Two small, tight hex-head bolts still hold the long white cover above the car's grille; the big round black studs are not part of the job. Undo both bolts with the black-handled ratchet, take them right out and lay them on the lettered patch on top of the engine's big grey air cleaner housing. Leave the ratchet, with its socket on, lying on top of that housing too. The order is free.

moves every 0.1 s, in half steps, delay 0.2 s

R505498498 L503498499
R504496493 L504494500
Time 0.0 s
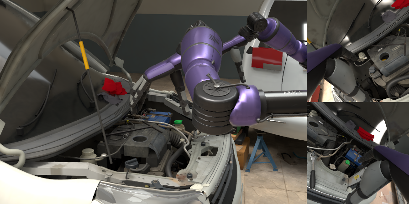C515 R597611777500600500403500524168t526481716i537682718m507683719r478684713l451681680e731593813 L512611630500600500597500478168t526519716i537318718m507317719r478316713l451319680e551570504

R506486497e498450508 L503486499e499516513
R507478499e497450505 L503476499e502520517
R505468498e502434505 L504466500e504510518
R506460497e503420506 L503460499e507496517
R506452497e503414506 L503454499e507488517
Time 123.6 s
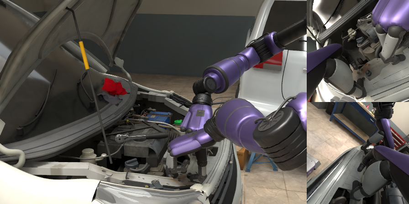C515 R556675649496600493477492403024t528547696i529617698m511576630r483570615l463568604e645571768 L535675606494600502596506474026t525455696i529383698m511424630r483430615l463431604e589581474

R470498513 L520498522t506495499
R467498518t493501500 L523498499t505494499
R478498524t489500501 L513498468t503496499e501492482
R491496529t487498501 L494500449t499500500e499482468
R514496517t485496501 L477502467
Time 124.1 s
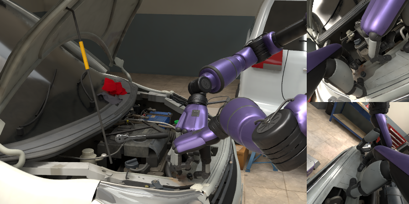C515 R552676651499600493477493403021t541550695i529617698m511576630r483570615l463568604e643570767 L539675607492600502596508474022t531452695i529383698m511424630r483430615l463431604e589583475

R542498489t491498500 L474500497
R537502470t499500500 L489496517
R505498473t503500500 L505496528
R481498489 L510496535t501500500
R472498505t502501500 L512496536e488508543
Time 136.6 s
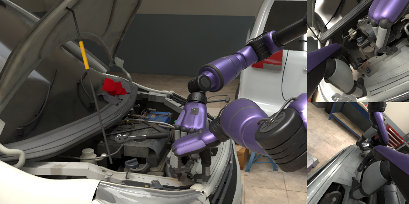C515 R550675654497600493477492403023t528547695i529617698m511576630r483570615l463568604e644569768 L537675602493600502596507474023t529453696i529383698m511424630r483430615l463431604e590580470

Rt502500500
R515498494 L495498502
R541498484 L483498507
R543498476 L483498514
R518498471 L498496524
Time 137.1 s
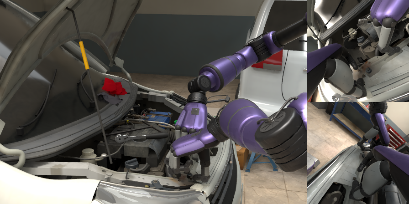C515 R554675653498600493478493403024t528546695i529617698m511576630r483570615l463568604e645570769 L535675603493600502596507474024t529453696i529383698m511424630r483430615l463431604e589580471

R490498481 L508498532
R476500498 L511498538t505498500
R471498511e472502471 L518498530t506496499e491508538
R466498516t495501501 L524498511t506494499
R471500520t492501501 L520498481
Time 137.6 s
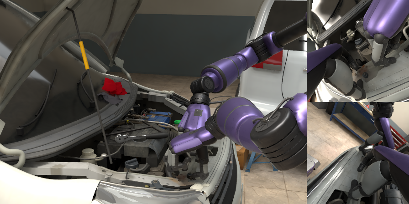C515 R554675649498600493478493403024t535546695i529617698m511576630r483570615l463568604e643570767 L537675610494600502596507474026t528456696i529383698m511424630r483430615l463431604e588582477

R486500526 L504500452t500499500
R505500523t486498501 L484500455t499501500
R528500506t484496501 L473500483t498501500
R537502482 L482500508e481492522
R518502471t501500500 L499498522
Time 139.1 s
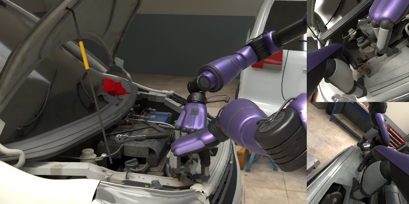C515 R554675653497600493478492403022t527548695i529617698m511576630r483570615l463568604e645569769 L536675603493600502596508474023t530453696i529383698m511424630r483430615l463431604e589580471

R490498481 L506498531
R478500499 L511498538t505498500
R471498511 L518498530t505496499
R465498517t496500501 L524498511t506494499e496506520
R471500520t492500501 L520498481t504495499e498496495
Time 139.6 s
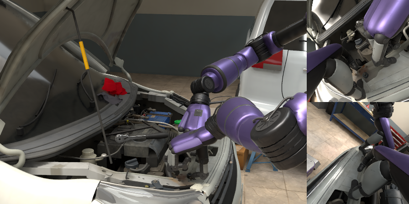C515 R554675649498600493478493403024t535547695i529617698m511576630r483570615l463568604e643570767 L537675610494600502596507474026t528456696i529383698m511424630r483430615l463431604e588583477

R484500525t488498502 L501500453t500499500e503488470
R506500522 L484502455t499501500e500484470
R529500505t484497502 L474500481t498502500
R537502482t492498500e496506491 L480498507
R520502472t501500499 L498496524
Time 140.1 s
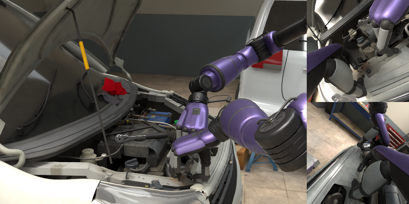C515 R554674653497600493477492403024t527546696i529617698m511576630r483570615l463568604e646570770 L535675603493600502596508474023t530453695i529383698m511424630r483430615l463431604e589580471

R490496481 L510496533
R476496498t504501500 L513498539
R469496510t501502500 L518498533t509496500
R465498513t497503500 L523498512t507494499
R473498517t494504500 L520498481t504495499e498496495
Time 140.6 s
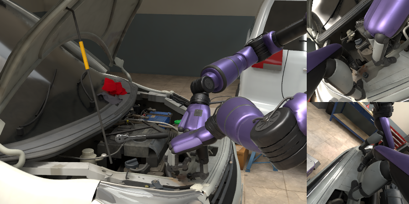C515 R553675650498600493478493403026t534544696i529617698m511576630r483570615l463568604e643570767 L537675610493600502596507474026t528456696i529383698m511424630r483430615l463431604e588583477

R497500519t495505499 L504500452t500499500e501484469
R525498513 L485500453t498501500e501482469
R549498495t501500500 L477498483e491486495
R545500477t501499500 L482498508
R518500471 L496498523
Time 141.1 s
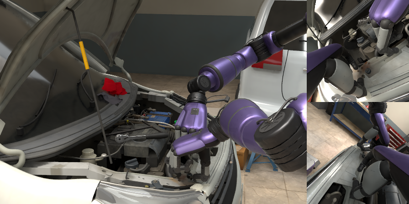C515 R554675653497600493478492403022t528548695i529617698m511576630r483570615l463568604e645570769 L536675603493600502596508474023t530453695i529383698m511424630r483430615l463431604e589580471

R489498483t500499500 L506498531t501499500
R476498498 L511500538t505497500
R471498511 L516498529t505494499
R465498515 L522498510
R469500519t492500501e481502476 L520498481t503496499e501496494
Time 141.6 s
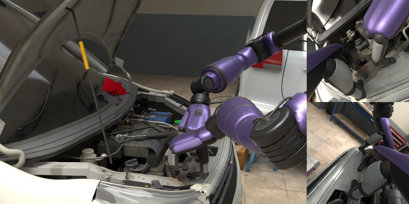C515 R554675649498600493477493403024t535547695i529617698m511576630r483570615l463568604e643570767 L537675610493600502596507474025t528455696i529383698m511424630r483430615l463431604e588582477

R486500526 L503500454t500499500e501484469
R506500522 L482502454t499501500e500482470
R529500505t484498501 L474502481e492486493
R541502479t495499500 L480498507t499501500
R520502472t501500500 L498496524
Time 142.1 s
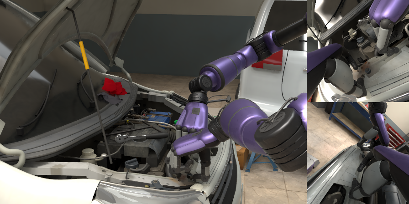C515 R554674653497600493477492403024t527547696i529617698m511576630r483570615l463568604e645569770 L535675603493600502596508474023t530452695i529383698m511424630r483430615l463431604e589580471

R491496479t503500500 L509496530
R476496498t503500500 L510496535
R469498510 L518498530t505498500
R465498515 L525498513t506495499
R471498520t491501500 L519498483t504496499e498496495
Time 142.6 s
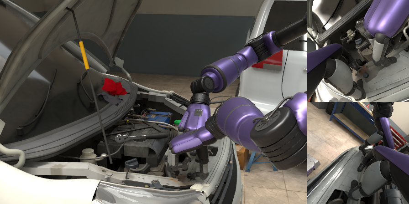C515 R553675649498600493477493403025t537546696i529617698m511576630r483570615l463568604e643570767 L537675609493600502596507474026t528456696i529383698m511424630r483430615l463431604e588582477

R486498526t488500500 L501500453t501499499e500484470
R505498523 L482502454t499500500
R536498501t490500500 L476500482t498501500
R546502475t499500500e496506491 L483498507
R519500469 L498496524
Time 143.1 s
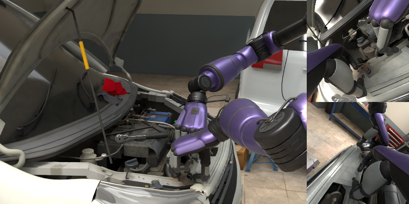C515 R554675653498600493477492403023t527547695i529617698m511576630r483570615l463568604e645570770 L535675603493600502596507474023t530453695i529383698m511424630r483430615l463431604e589580471

R490496481t503499500 L508498532
R476498498 L509498537
R471498511 L516498529t505496500
R466498516 L524498511e494504519
R472498519t491501501 L518500480
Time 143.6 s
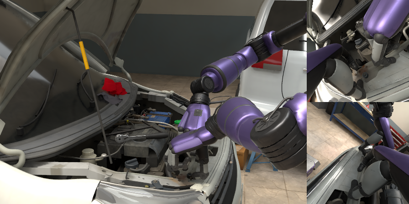C515 R553675649498600493478493403024t536546695i529617698m511576630r483570615l463568604e642570767 L537674610493600502596507474025t529455696i529383698m511424630r483430615l463431604e588583477

R485498528t488499501 L501500453t499500500
R491498529 L490502451
R491498520t484499501 L495500477
Rt497500500
Rt501500500
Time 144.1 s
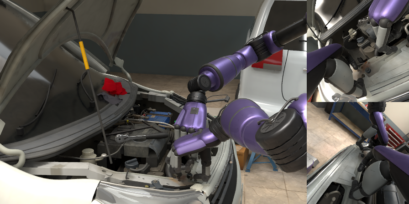C515 R550674654497600493477492403024t527546696i529617698m511576630r483570615l463568604e644569768 L537675602493600502596507474023t529453696i529383698m511424630r483430615l463431604e590581470

R503498499 L503498499
R515498494 L495500502
R541498484 L481500506
R544498474 L483498514e482494529
R518498471 L498496524
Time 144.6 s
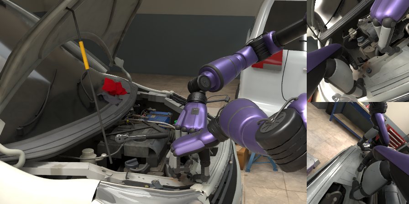C515 R554675653498600493478493403024t528547696i529617698m511576630r483570615l463568604e645570769 L535675603493600502596507474023t529453696i529383698m511424630r483430615l463431604e590581471

R489498483 L509496530
R476500498 L510498535
R472498510e472502471 L516498529
R466498516 L522498510t504495499
R470498522t492501500 L518500480t501498499
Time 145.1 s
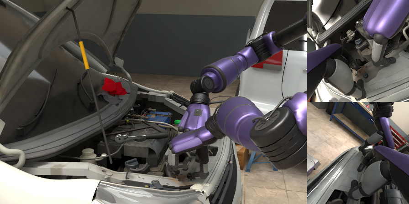C515 R554675649498600493478493403024t536546696i529617698m511576630r483570615l463568604e642570767 L537674610493600502596507474025t529454696i529383698m511424630r483430615l463431604e588582478

R486498526t488500500 L503502454e502486467
R506498522t487501500 L484500455t499501500
R546502495 L476498482
R547500476t501500500 L483496507
R518498471 L498496524
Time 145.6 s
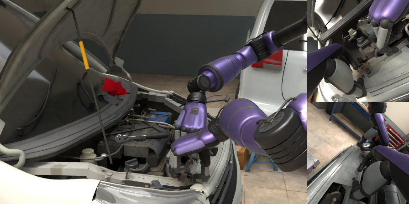C515 R554675653498600493477492403024t526547696i529617698m511576630r483570615l463568604e645570770 L535675603493600502596507474023t529453695i529383698m511424630r483430615l463431604e589580471

R489498483 L508498532
R476498498 L508498536
R472498510 L513498526t502495499e490506535
R467498514 L521498507t502494499
R471498520t491501500 L518500480t501498500
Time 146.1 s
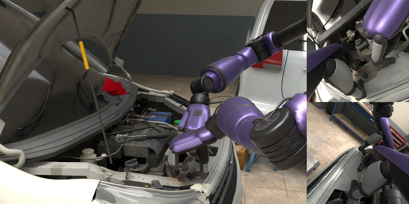C515 R554675649498600493478493403024t536546695i529617698m511576630r483570615l463568604e643570767 L537674610493600502596507474025t529454696i529383698m511424630r483430615l463431604e588582478

R483496527t488500501e491500491 L503502454t500501500
R504496523e498498499 L484500455
R530496503t486499500e506504501 L476498482t499501500
R547504476t498499500 L482498508
R521500470t502500500 L498496524
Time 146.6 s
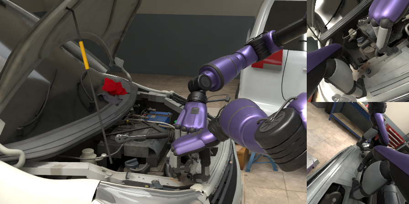C515 R554674653498600493477492403023t526547696i529617698m511576630r483570615l463568604e645569769 L535675603493600502596507474024t529453695i529383698m511424630r483430615l463431604e589580471

R492496482 L508498532
R476498498 L509498537t504497500
R471498511 L512498527
R466498516 L523498508t503495499e493504517
R471498520t492500500 L520500479t501497499
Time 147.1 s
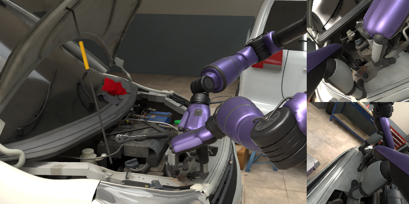C515 R554675649498600493478493403024t536547696i529617698m511576630r483570615l463568604e643570767 L536674610493600502596507474025t529454696i529383698m511424630r483430615l463431604e588582478

R485498528t488498500 L503502454t499500500
R503498524 L483500456
R529498502t485500500e504502500 L475500484
R546502475t498500500 L480498507
R521498470t502500500 L498496524
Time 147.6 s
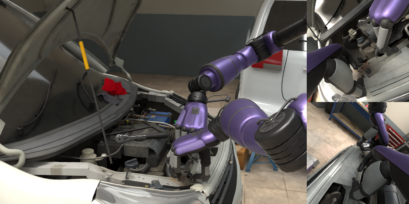C515 R554675653498600492477492403024t527546695i529617698m511576630r483570615l463568604e645569769 L535675603493600502596507474023t529453696i529383698m511424630r483430615l463431604e589580471

R492496482 L510496533t501500500
R475498500t502501500 L511498538e484510546
R471498511 L514498528t504497499
R467500514 L520498509t503496499
R473500520t492501501 L519498478
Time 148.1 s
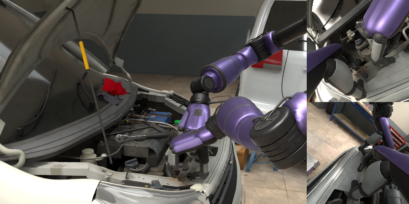C515 R553674650498600493478493403024t536546695i529617698m511576630r483570615l463568604e643570767 L537674610493600502596507474025t529454696i529383698m511424630r483430615l463431604e587582478

R487500525 L503502454t499500500
R506500522t487500501 L484502455
R535500499t490500500e504504500 L475500484e489484496
R547502476t499500500 L482498508
R520498472t502499500 L498494524
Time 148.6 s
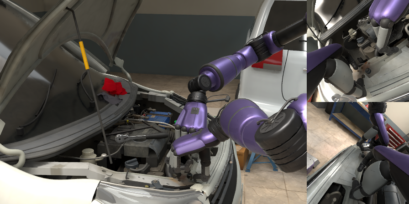C515 R554675653498600493477492403023t527547696i529617698m511576630r483570615l463568604e645569770 L535675603493600502596507474024t529453695i529383698m511424630r483430615l463431604e589580471

R492498482 L508496532
R476498498 L509498537
R469498510 L513498526t503495499
R467498514t496501500 L521498507t503493499
R473498520t491501500 L518500480e501496494
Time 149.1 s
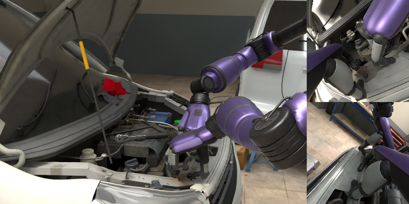C515 R553675649498600493478493403024t537546696i529617698m511576630r483570615l463568604e643570767 L537674610494600502596507474026t529455696i529383698m511424630r483430615l463431604e588582478

R485498528 L503502454t499500500e503484470
R505498523t486499500 L483500456e500480470
R534498500t489500499 L476500482
R546500475t499499500 L480498507t500501500
R521498470t502500500 L498496524
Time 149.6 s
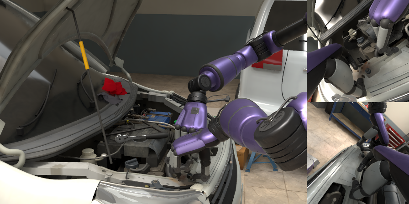C515 R554674653498600493477492403024t526547695i529617698m511576630r483570615l463568604e645569769 L535675603493600502596507474023t529453695i529383698m511424630r483430615l463431604e589580471

R492498482 L508496532
R478500499 L511498538
R471498511e472502471 L512498527t503495499
R467500514 L521498507t503493499
R472500519t492500501 L518500480e498496492
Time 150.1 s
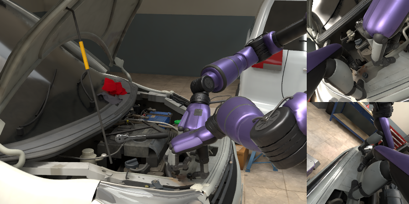C515 R553674650498600493478493403024t535547695i529617698m511576630r483570615l463568604e643569767 L537674610493600502596507474026t529455696i529383698m511424630r483430615l463431604e588582478

R486500526 L503502454t499500500e501484469
R506500522 L486500456
R533500502t485499500 L476498482
R547504476t499500500 L482498508
R520500472t502500500 L497496526
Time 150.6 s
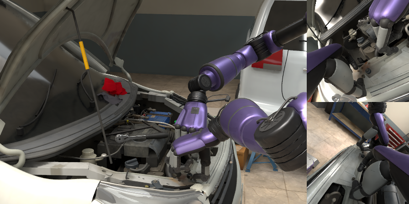C515 R554674653498600493477492403024t526547696i529617698m511576630r483570615l463568604e645569770 L535675603493600502596507474023t529453695i529383698m511424630r483430615l463431604e589580471

R489496483t504500500 L510498533t501500500
R476498498 L512498536t505498500e487510545
R472498510 L514498528t505495499
R467500514t496502500 L520498509
R473500520t492501500 L518500480
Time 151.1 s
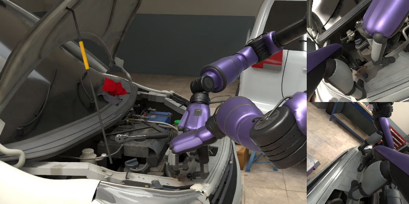C515 R553674649498600493478493403025t536546696i529617698m511576630r483570615l463568604e643570767 L537674610493600502596507474026t529455696i529383698m511424630r483430615l463431604e587582478

R486498526e491500491 L503502454t499500500
R492498527 L492500452
R496498516t489500500 L495500477
Rt499500500 L501500494
Rt502500500
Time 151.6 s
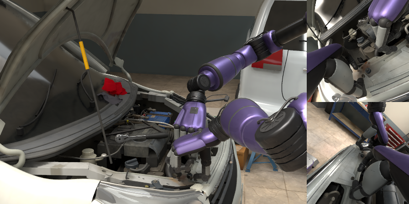C515 R550674654497600493478492403023t527547695i529617698m511576630r483570615l463568604e643569768 L537674602493600502596507474023t529453695i529383698m511424630r483430615l463431604e590580470

R502498501
R504502502t502503500i500494499 L505500503t500497500i500505500
R508506507501500498500 L509504505
R513506509t501506500 L514504508t500495500
R513506509501500498500i500495500 L515506510t500495500i501505500
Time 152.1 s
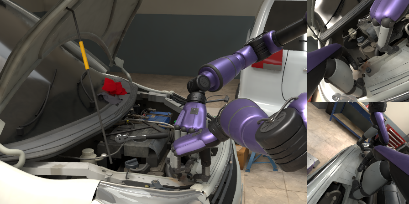C515 R551675655498600493478493403019t529549695i529613698m511576629r483570615l463568604e644569768 L538675603493600502596507474020t529451695i529386698m511424630r483430615l463431604e590581471

R511504506t500504500m500500501 L515506510
Rt500503500i501495500 L512506507t500497500i501505500
Ri501495500 L510502503t500498500i500505500e489500519
Rt500503500i501495500 Lt500498500i500505500
Rt500503500i500495500 L502498501t500497500i500505500
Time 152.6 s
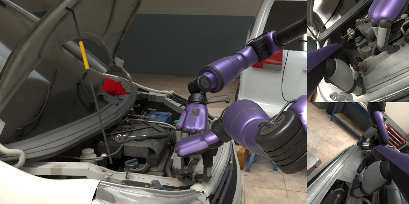C515 R553676656499600493478493403010t530555696i530608698m511576630r483570615l463568604e645569769 L541676605493600502596507474011t530445696i530392698m511424630r483430615l463431604e590583473

Rt500503500i500495500 L503500499498500499500t500497500i501505500
Rt500503500i500495500 Lt500497500i501505500
Rt500503500i501494500 Lt500497500i501505500
Rt500504500i501494500 L502498501t500496500i500505500
Rt500504500i501494500m499500500 Lt500496500i500505500
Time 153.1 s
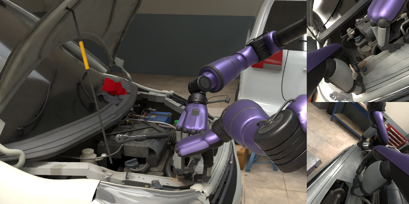C515 R553676656499600493478493403003t529559696i531601699m511576630r483570615l463568604e645569769 L541676605493600501596507474003t530441696i531399698m511424630r483430615l463431604e590582473

Rt500504500i501494500 Lt500496500i500506500
Rt500499500i500499499 Lt500496500i501506500
R502500501500496500500t500501499i500497498m500501499r500500499l500500499 Lt500500499i500502499
R503500499500488500500t500503498i500495497m501500496r500501496l500501496 Lt500498498i500503497m500500498r500500498l500500498
R503496499500482500500t501505498i501493497m501499494r500500495l501501495 L503500499500496500500m500500495r500500495l500500496
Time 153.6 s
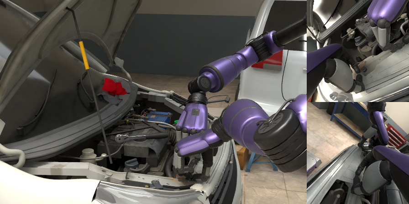C515 R553676656499600493479493402000t529562696i532597699m510576629r483570615l463568604e645570769 L541676605493600501596507474000t529437696i532404700m511424630r483430615l463431604e590582474

R503496499502480501500m500500494r500500495l502501496 L503498499500488500500t501496499i501505498m500501494r500500495l501499496
R502494501502480501500t501505499i501493497m500500494r500500495l501501496 L504498500500482500500m500500494r500500495l501499496
R502492501501480498500t500502500i500497499m500500494r500501495l501501496 L504498500499480502500t500497500m500500494r500500495l501499496
R502486501501482498500i500497499m500500495r500501495l500501496 L505496498499480502500m500500494r499499495l500499496
R502482501501484498500m500501496r499502497l500501497 L504492500497480501500m500500495r499499496l500499496
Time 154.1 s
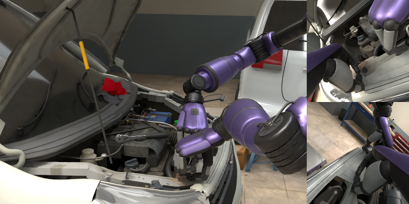C515 R553675656500600493498493400000t530565695i532594698m511576620r483570607l463570597e641570765 L541676605493600501599507486000t530435695i532405698m512424621r483430608l463430598e591586477

R503478499501484498500t500503499i500496498m500501498r499502498 L504488500497480501500t500497499i500504498m500499497r499498497
R503474499501486498500i500496499m500501500e466488470 L504484500497482501500e491506538
R504472497503490499500l501500500 L504478500497486501500m500499500r500498500l501500500
R501468498 L502472501497486501500
R504472497 L502470501498490499500
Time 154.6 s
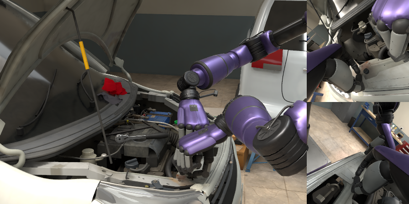C515 R553669656500600493512493401000t529565695i532592698m512577616r483572604l462571594e636567763 L541672605493600500600507504000t529435695i532407697m512423616r483428604l462429594e591589484

R502476501 L502470501
R500484500t500504499 L500470500
L500476500
R503498499 L502484501
hold
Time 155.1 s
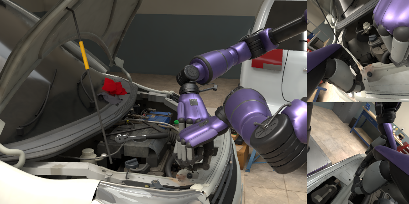C515 R553664656501600494512494401000t529565696i532592698m512577616r483572604l462571594e636565764 L541665605493600499599507509000t529435695i532407697m512423616r483428604l462429594e590589486

hold
Ri501496498l501499501
hold
hold
hold
